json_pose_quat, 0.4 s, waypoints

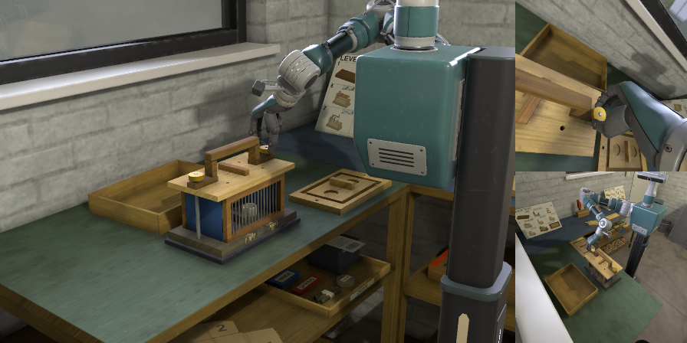R 453 -157 1037, -1 -1 -100, 94 -34 0, 22, tips 17 28 124, 24 64 125, 6 66 125, -9 40 59, -21 40 53. Base. Camera -316 1100 1486, 50 -80 -33, -85 -53 -1
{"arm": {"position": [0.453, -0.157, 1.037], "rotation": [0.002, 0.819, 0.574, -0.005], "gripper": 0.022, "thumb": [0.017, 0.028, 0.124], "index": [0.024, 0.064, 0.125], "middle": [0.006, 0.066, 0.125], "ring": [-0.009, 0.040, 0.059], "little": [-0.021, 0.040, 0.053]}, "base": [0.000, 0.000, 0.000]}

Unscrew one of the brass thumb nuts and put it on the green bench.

{"arm": {"position": [0.453, -0.158, 1.038], "rotation": [0.004, 0.548, 0.837, -0.002], "gripper": 0.007, "thumb": [0.019, 0.065, 0.107], "index": [0.021, 0.047, 0.119], "middle": [0.005, 0.047, 0.117], "ring": [-0.010, 0.041, 0.057], "little": [-0.021, 0.041, 0.051]}}
